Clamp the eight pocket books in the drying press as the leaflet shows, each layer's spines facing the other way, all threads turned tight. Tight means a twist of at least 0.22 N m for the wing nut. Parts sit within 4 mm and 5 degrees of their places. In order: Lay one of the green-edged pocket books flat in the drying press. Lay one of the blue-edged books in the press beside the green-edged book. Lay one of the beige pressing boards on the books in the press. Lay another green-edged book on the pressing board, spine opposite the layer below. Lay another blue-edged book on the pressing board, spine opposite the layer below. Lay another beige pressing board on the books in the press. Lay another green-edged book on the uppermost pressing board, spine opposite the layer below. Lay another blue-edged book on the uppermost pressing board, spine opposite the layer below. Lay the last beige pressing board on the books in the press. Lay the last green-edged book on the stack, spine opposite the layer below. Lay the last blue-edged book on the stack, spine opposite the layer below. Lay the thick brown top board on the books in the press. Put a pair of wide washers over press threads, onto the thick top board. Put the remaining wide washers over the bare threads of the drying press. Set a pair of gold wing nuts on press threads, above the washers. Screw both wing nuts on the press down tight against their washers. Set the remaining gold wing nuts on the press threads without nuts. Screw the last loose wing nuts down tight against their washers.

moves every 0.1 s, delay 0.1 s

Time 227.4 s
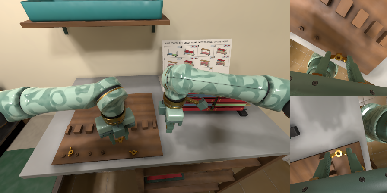C542 R521600320499600500498500400037e589548296 L475603308500600500590500544037e404553295 E500542

R545472536 L520470526501490500500
R547472534501499499500 L521470526501490500500
R549472532 L522470525501490500500
R550474530 L522470525501490500500
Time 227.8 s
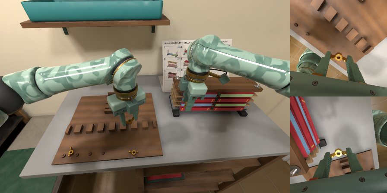C542 R543586337499600500499500400037e599540291 L485589321499600500581501558037e417543301 E500542

R551475529 L521470525501491500500
R553475527 L521471524501491500500
R553476525500499499500 L522471523501490500500
R552477523 L522471522501490499500
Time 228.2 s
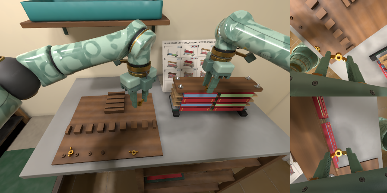C542 R563576348499600500499500400037e602537289 L493578330499600500573501568037e427536302 E500542

R544482518 L518476519501492499500
R530487512 L512484513501495500500
R516493507 L507491507
R505497503 L502496503500499500500
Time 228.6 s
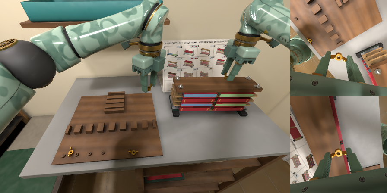C542 R581569356499600499500499400037e601533290 L500568338500600500565501576037e439528302 E500542

hold
hold
R500500499
hold
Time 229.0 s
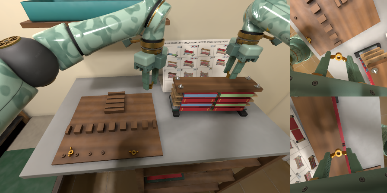C542 R583568357500600500500500400037e600533290 L501567339500600500564501577037e441527302 E500542

hold
L499500499
hold
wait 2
B501498500
